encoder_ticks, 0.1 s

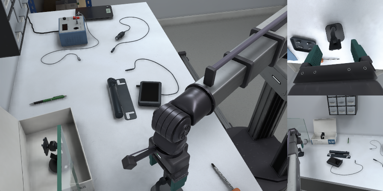R joints -32 138 138 0 -90 13, 621 360 103, 0 0 -100, 33 -94 0, 80. Torso joints 566. Camera 768 732 709, -17 -73 -66, -97 23 0
1680,138,138,2046,1023,2194,80,566

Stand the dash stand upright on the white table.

1681,138,138,2046,1023,2194,80,538
